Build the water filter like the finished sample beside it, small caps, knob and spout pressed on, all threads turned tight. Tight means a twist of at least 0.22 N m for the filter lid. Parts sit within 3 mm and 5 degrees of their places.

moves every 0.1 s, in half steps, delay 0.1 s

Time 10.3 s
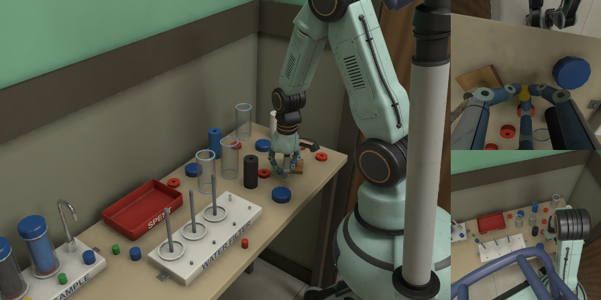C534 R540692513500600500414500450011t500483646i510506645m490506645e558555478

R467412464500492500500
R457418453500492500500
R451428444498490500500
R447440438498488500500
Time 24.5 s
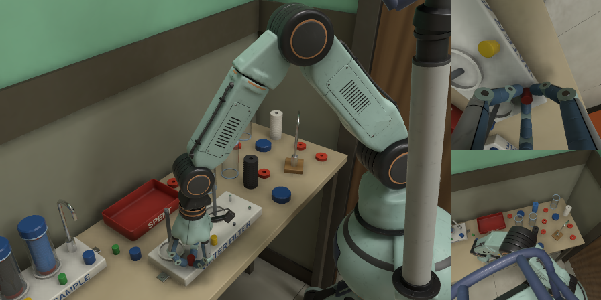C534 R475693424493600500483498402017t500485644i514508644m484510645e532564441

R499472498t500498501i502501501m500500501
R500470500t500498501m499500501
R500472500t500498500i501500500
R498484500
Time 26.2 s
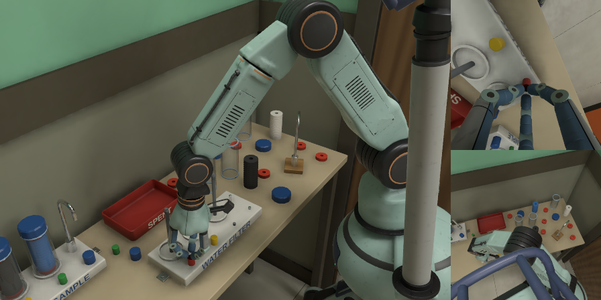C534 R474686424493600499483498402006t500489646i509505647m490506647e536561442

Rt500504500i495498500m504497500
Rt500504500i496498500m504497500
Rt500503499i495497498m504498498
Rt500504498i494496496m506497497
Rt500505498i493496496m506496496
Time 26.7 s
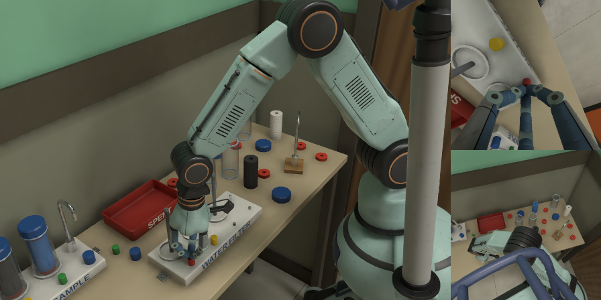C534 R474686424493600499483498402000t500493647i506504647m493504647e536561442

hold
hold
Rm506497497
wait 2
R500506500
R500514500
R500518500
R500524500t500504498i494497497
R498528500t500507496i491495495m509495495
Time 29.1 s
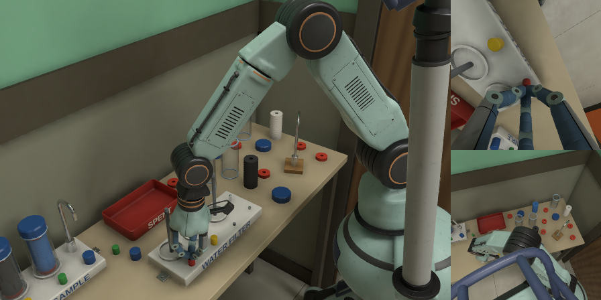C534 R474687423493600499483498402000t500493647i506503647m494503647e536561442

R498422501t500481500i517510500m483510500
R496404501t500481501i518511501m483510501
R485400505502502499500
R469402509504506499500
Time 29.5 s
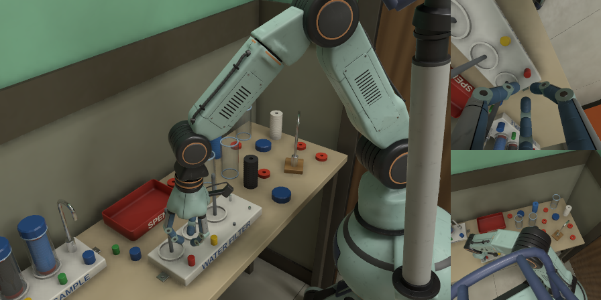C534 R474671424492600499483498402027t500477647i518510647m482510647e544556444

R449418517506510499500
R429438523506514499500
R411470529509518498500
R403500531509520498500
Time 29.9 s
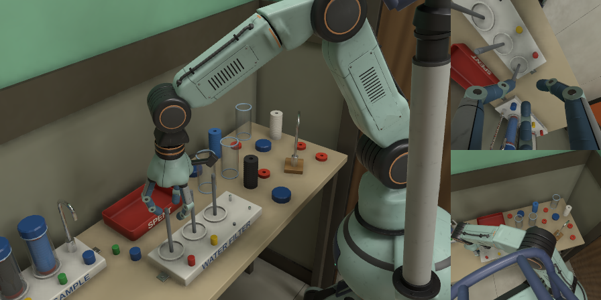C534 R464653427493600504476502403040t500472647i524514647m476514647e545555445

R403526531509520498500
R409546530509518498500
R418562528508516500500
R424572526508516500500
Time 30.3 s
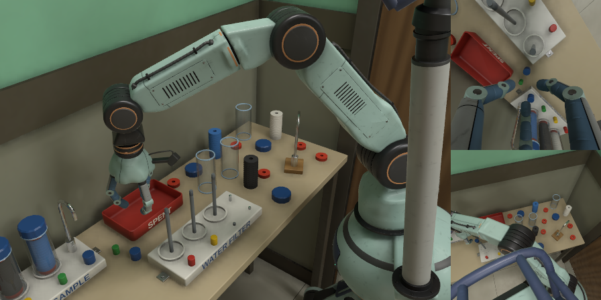C534 R444657434497599511462509408040t500472647i524514647m476514647e527568443

R433582524508514500500
R440590519506510501500
R454594514504508501500
R467592511504506501500
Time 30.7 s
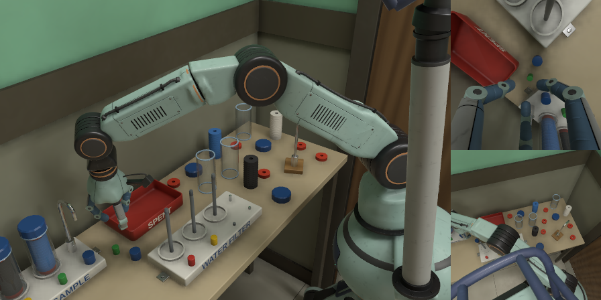C534 R429673439499599516453514413040t500472647i524514647m476514647e512587441

R482576506502504500500
R493556503
R498530500
hold
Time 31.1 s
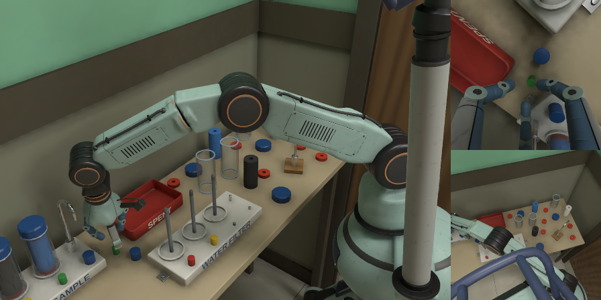C534 R424689441500598517450515415040t500472647i524514647m476514647e505599441

hold
hold
R501518496t500506500i495497500m505497500
R503536495
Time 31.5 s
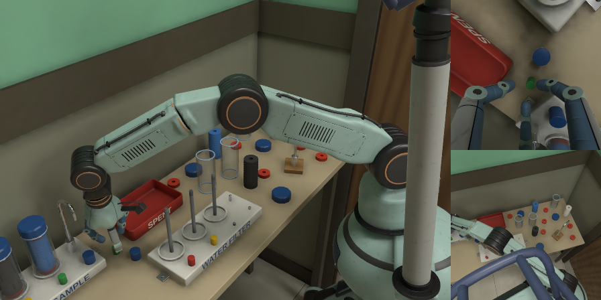C534 R424691441500598517451515414040t500472647i524514647m476514647e505599441

R503540495t500506500i495497500m505497500
R500534498500500502500t500506500i495497500m505497500
R500520500t500506500i495497500m505497500
Rt500506500i495497500m505497500
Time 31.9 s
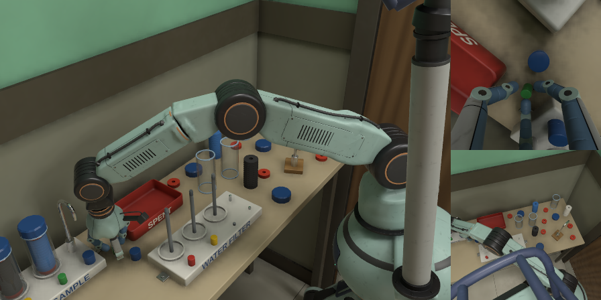C534 R424698440500598517450515414027t500479647i519511647m481511647e503602440

Rt500506499i496498500m505497499
Rt500506499i496498500m505497499
Rt500501500i500500501m505497500
Rt500504498i495497498m506497497
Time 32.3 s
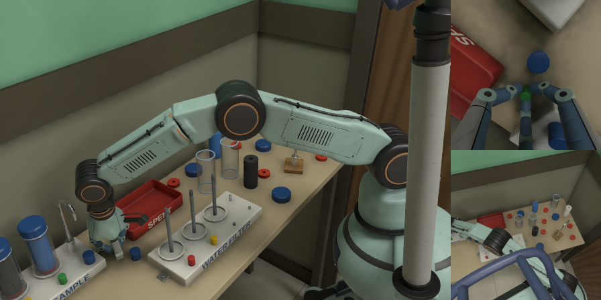C534 R424699440499599517450515414015t500485647i514508647m486508647e503603440

R500500500t500511494i486492492m515492491
R502478500t500519489i478487485m522487484
R506448501i477487484m523487484
R516418504t500518490
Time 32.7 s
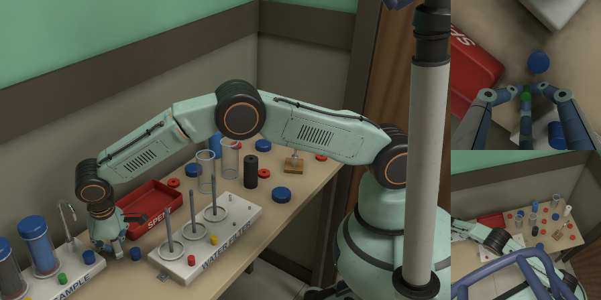C534 R425695440499598517450515414012t500487646i513507646m488507646e505599440

R527404506
R541400509
R555404513
R567412513
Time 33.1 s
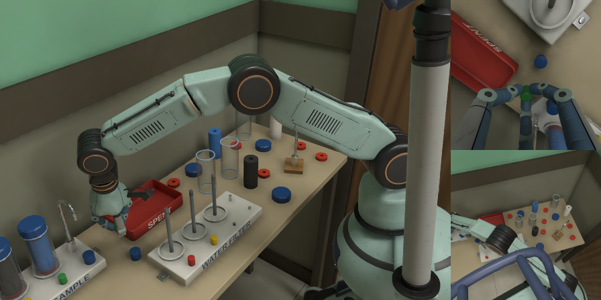C534 R432675441499599517450514414012t500487646i513507646m488507646e515582443

R574418515
R582428519
R590438521
R595448522
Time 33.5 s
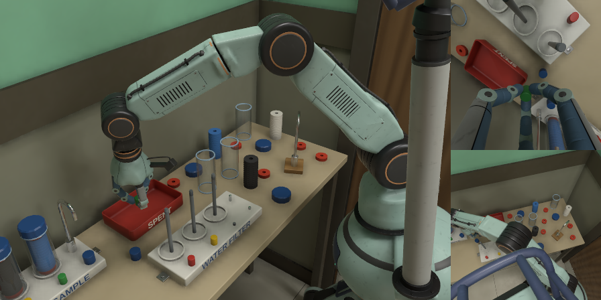C534 R446660444498598517450514414012t500487646i513507646m488507646e527568445

R600458521
R604470522
R606482522
R607498525
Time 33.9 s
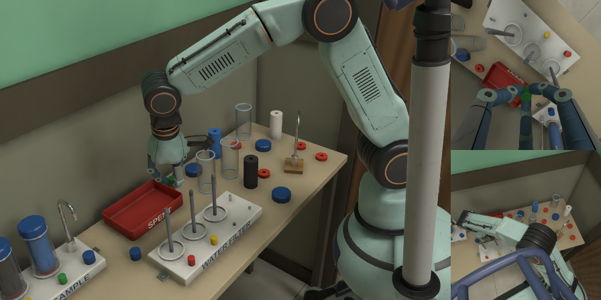C534 R467651449498598517450514414012t500487646i513507646m488507646e547554449

R605516524
R598538521
R588558518
R566580515
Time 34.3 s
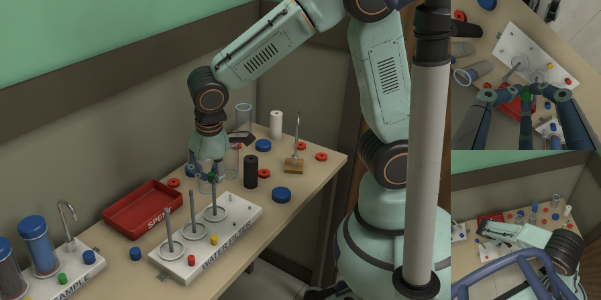C534 R490654454498598517450514414012t500487646i513507646m488507646e564547451

R545594510
R526604504
R512600501
R504582499
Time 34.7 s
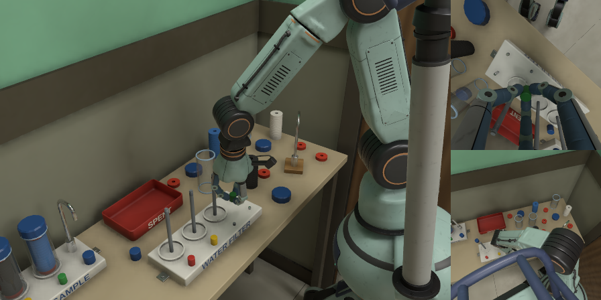C534 R501674456499598518450515415012t500487646i513507646m488507646e560549451

R500558498
R500530500
hold
hold
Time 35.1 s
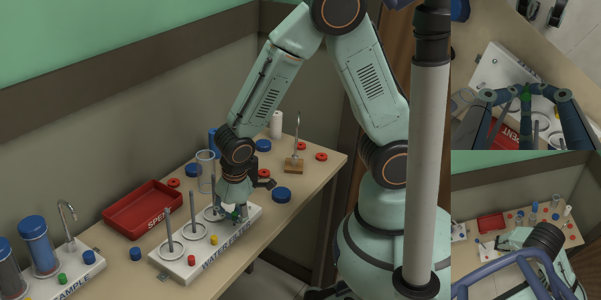C534 R501687456499598518450515415012t500487646i513507646m488507646e549553451

hold
R500508502492500500500
R499516506487500503500t501517491i477487484m521486485
R501516506491500504500
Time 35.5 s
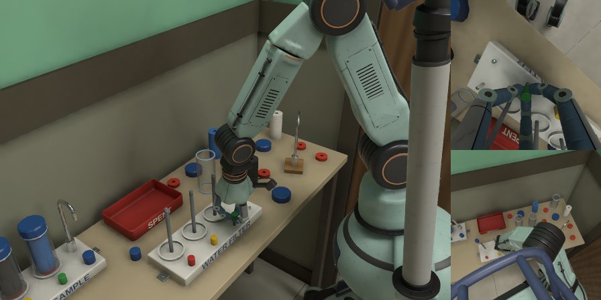C534 R501688456499599515450513414012t500487646i513507646m488507646e548553451

R501514502
R500514500
R500514500
R500514500
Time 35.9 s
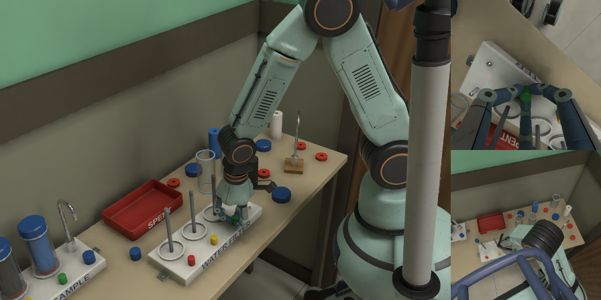C534 R501691457497599511450509414012t500487646i513507646m488507646e546555453

R500514500
R500516500
R500518500
Rt500518490i478488486m523488485
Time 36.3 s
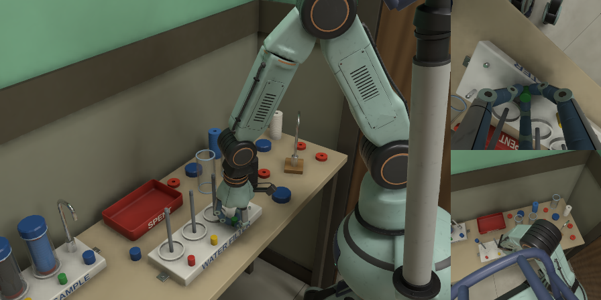C534 R501693457497599511450508414011t500487646i512506645m488506646e545555452

hold
hold
R500508502
R500502502
R500498500
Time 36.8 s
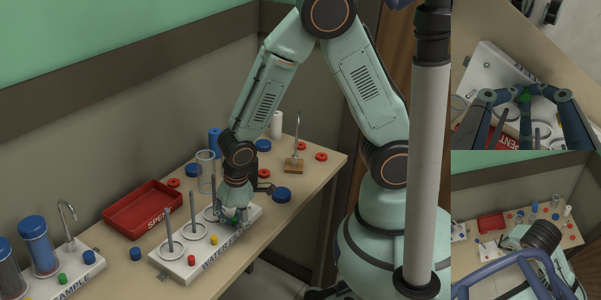C534 R501693457497599511450509414011t500487645i512507645m488507646e545555453

R500496500
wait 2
Rt500509496i488493493m512493493
Rt500501500i499500500m501500500
Rt500498500i502501500m498501500
Rt500496500i503502500m497502500
R500496500t500489499i509505499m491505499
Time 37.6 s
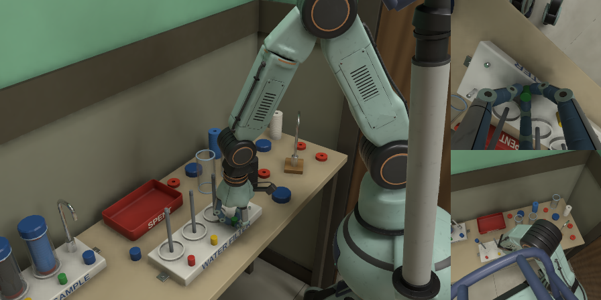C534 R501692457497599511450509414016t500485646i514508646m486508647e546555453

R500488500t500482500i516509500m484509499
R500468500t500485501i513507501m487508500
R498448501i508505501m492505501
R498422501
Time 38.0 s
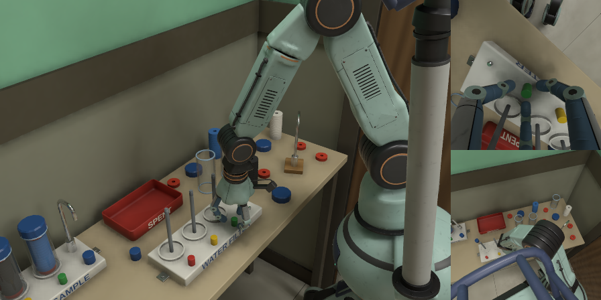C534 R501689457497599511450509414044t500470646i526515646m474515646e549553452

R494404499
R485398494499504498500
R471402491499508498500
R452410485498510500500
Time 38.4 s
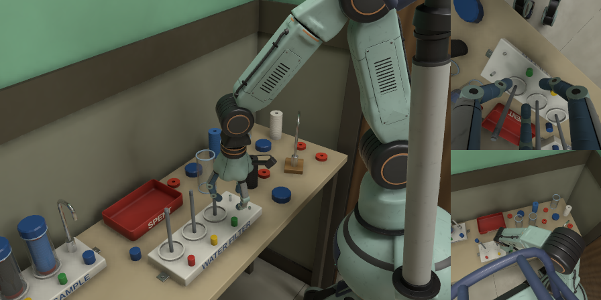C534 R499669457498599511449508414050t500467647i528517646m471517647e563548452

R435418481498514500500
R420436475496518499500
R410454471494522499500
R401472467494524499500
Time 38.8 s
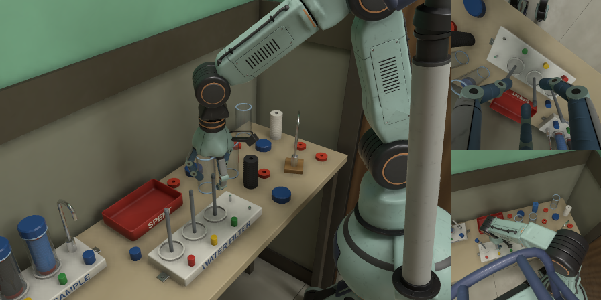C534 R487652452499600509441507420050t500467647i528517646m471517647e563548452

R397488466496524501500
R395504465496524501500
R399518468496524501500
R404534470495522503500
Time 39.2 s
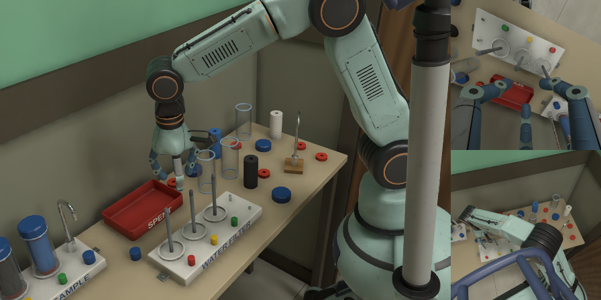C534 R465648445501600505428505431050t500467647i528517646m471517647e545555449

R408548471495522503500
R420564473495520503500
R432578476495516503500
R450592484497512503500
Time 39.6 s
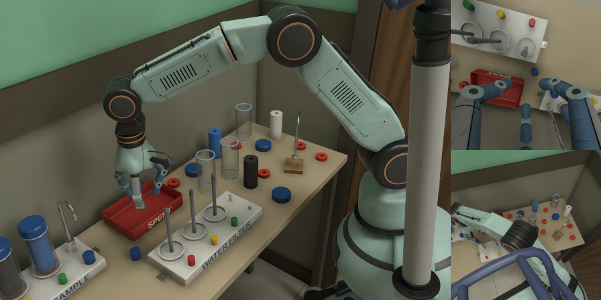C534 R446657439501600502417502444050t500467647i528517646m471517647e527568446

R467602490497508503500
R484604496
R496600499
R502578500
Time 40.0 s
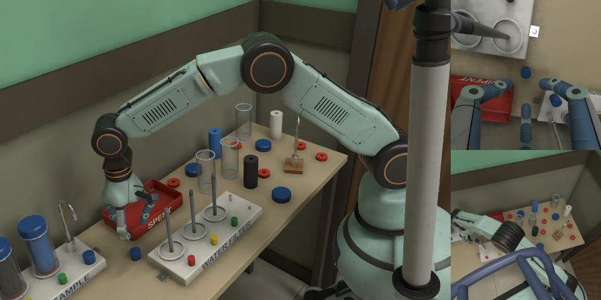C534 R438678436501600500414500449050t500467647i528517646m471517647e516580445

R502556500
R502530500
hold
hold
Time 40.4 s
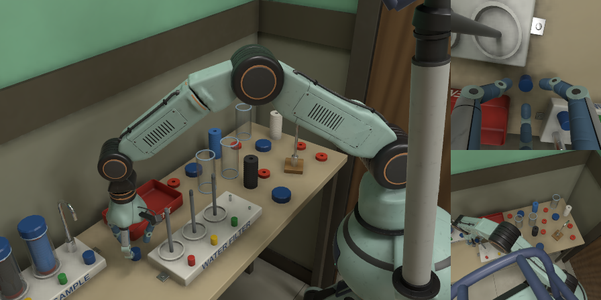C534 R438691436500600500414500449050t500467647i528517646m471517647e512585445

hold
R500516498t500506500i496497500m505497500
R500532498
R500536498t500506500m505497500
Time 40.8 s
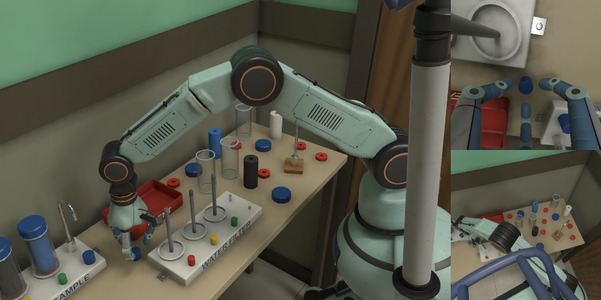C534 R438693436500600500414500449046t500469647i527516647m473516647e512586445

R500530500t500506500i496498500m505497500
R500518500t500506500i496498500m505497500
Rt500506500i496498500m505497500
Rt500506500i496498500m505497500
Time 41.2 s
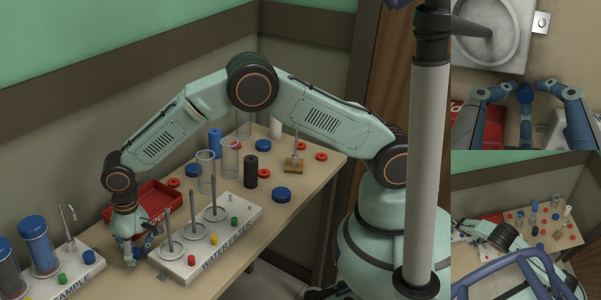C534 R438699436500600500414500449033t500477647i522513647m479512647e510589444

Rt500506500i496498500m505497500
Rt500506499i496498500m505497499
Rt500501499i496498500m501499499
R500496500t500505498i495497498m507495497
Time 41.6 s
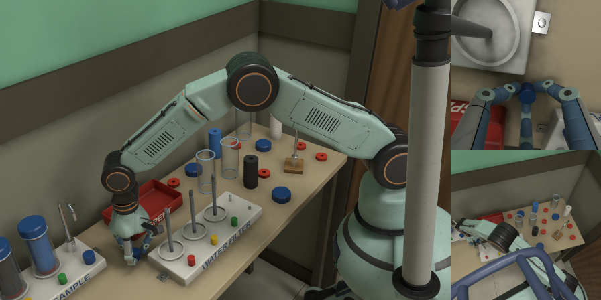C534 R438699436500600500414500449025t500482647i519511647m482511648e510589444

R500476500t500513494i486492492m516490491
R502450500t500516493i483490490m520488489
R505422503
R511404507
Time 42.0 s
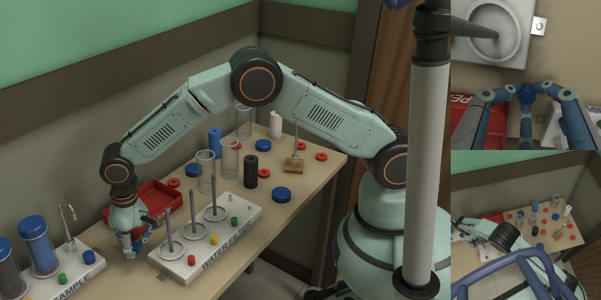C534 R438691436500600500414500449022t500483647i518510646m483510647e512586445

R522400511m518489490
R535404518t500515493i483490491m519488489
R548410525
R559420530t500517491i481488489m522487487
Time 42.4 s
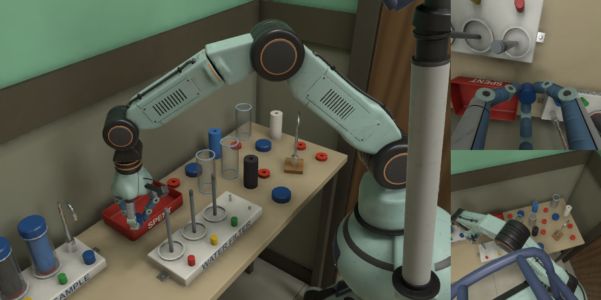C534 R444670439499600500414499449022t500483647i518510646m484510647e522574446

R568430536t500519490i478487487m524486485
R577438540i477487486m525485484
R583450542500502498500m524485484
R587460543t500519490
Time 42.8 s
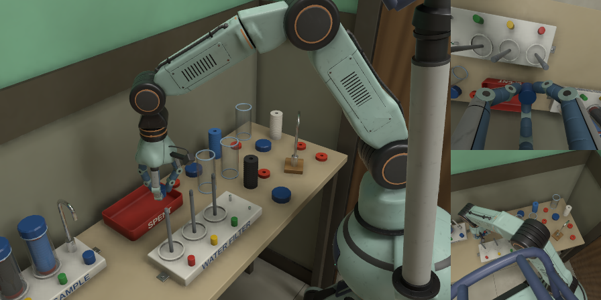C534 R460655447499600500414499449021t500483646i518510646m484510647e537560450

R590470545
R592480548
R594492548
R595504549
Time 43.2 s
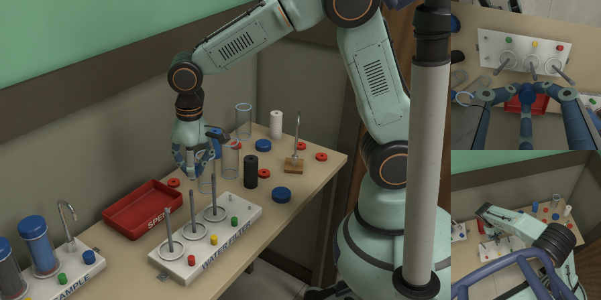C534 R479650457499600500414499450021t500483646i518510646m484510647e555550453

R592518546
R590530545
R583546542
R573562537
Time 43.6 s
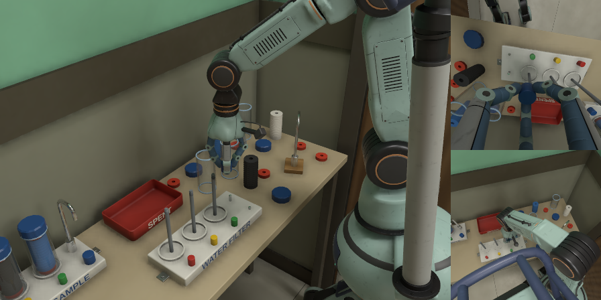C534 R501656468499600499414499450021t500483646i518510646m484510647e572545453

R561578530
R544588522
R529596515
R515592507
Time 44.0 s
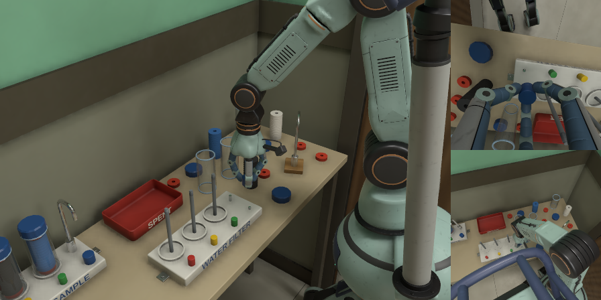C534 R511675473500600500413500450021t500483646i518510646m484510647e566547456

R506576501
R500554498
R500528498
Rt500514493i483490491m518489490
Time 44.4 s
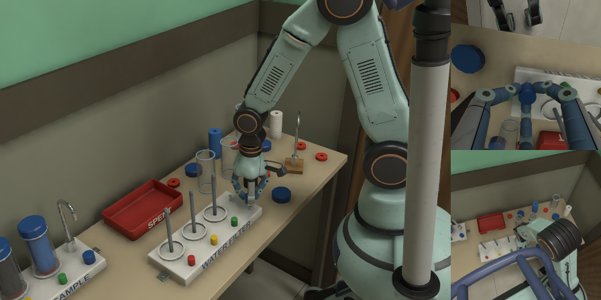C534 R512687473500600500413500450021t500483646i518510646m484510647e556551459

Ri484490491m517489490
hold
R500500500
R500506500
R500512500
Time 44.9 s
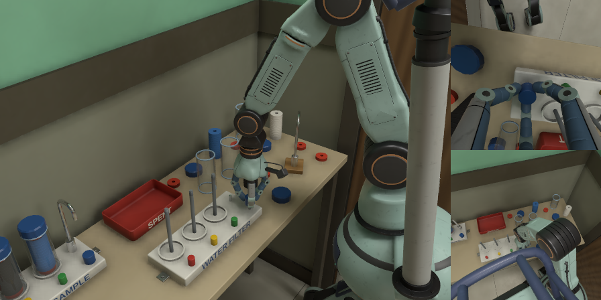C534 R512687473500600500413500450021t500483646i518510646m484510647e555551459

R498516500
R498516500
R500514500
R502514500
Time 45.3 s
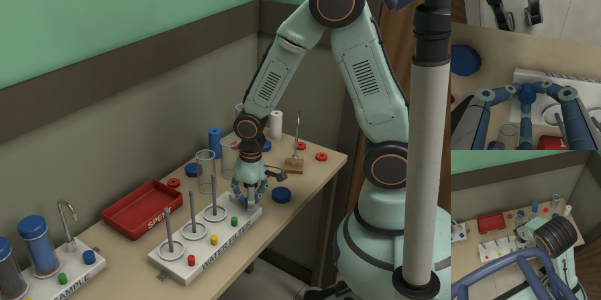C534 R512691473500600500413500450021t500483646i518510646m484510647e552552460

R500514500
R500514500
R500516500t500516493i481489490m519488489
R500518500t500518491i479488489m522487487
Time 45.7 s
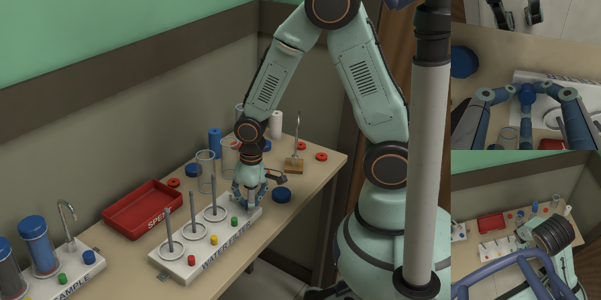C534 R512693473500600500413500450021t500483646i518510645m484510646e551553461

Rt500519490i477487487m524485485
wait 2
R500508500
R500502500
R500500500
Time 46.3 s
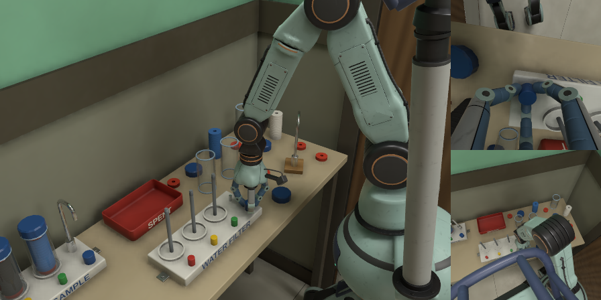C534 R512693473500600500413500450021t500484646i518510645m484510646e550553461

R500496500
hold
Rt500517491i479488488m522486486
Rt500519490i477487486m524485484
hold
Rt500515493i482490490m519489489
Rt500505498i494496497m507496497
R500498500500502500500t500499500i501500500m499500500
R500498500500500500500t500497500i503502500m497501500
Rt500495500i504503500m496502500
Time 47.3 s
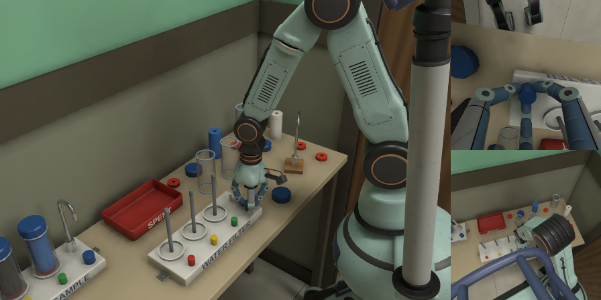C534 R512692473500600500413500450024t500482647i519511646m483511647e551553461

R500496500t500481499i515509500m485508499
R500488500t500480500m484509500
R500470500t500485500i510506500m487507500
R501450504i504502500m494503500
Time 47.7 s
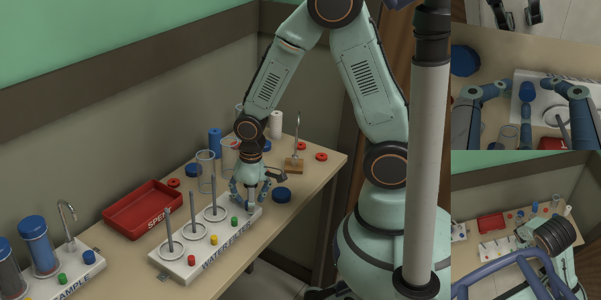C534 R512690473500600500413500450056t500464646i532519646m470518647e552553460

R509428516
R515416532
R524416549500502498500
R531422561
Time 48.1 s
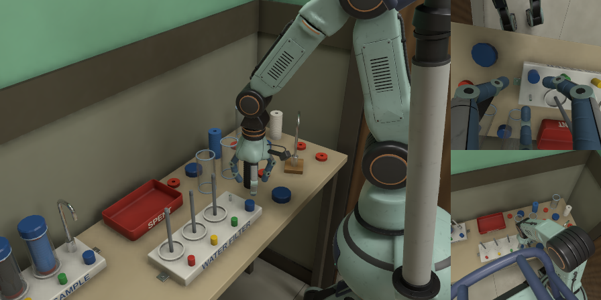C534 R515672480500600500413500450061t500461647i534519646m466519647e569546455

R538430568500502498500
R543436573
R546444574500502498500
R550448577
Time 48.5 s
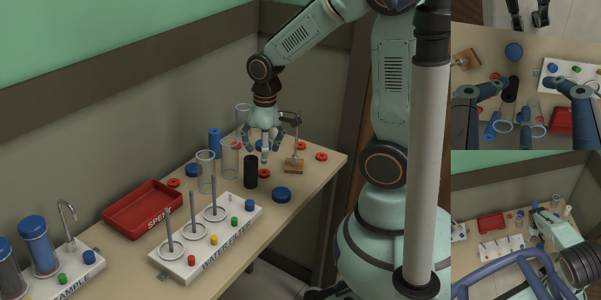C534 R523659493500600499413499451062t500461647i534519646m466519647e577544451

R554454578502502499500
R558458579502504499500
R562464578
R568470577500502498500
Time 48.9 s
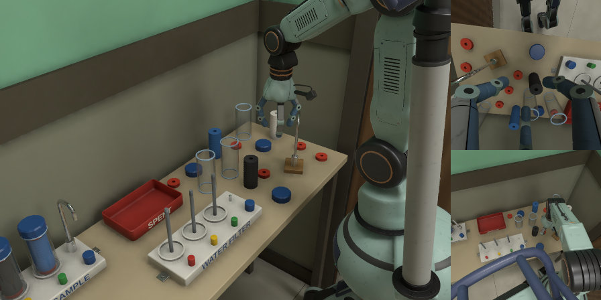C534 R535649509499600500412499453062t500461647i534519646m466519647e580544448

R573478576500504498500
R575484575
R577492573
R580502570502502499500
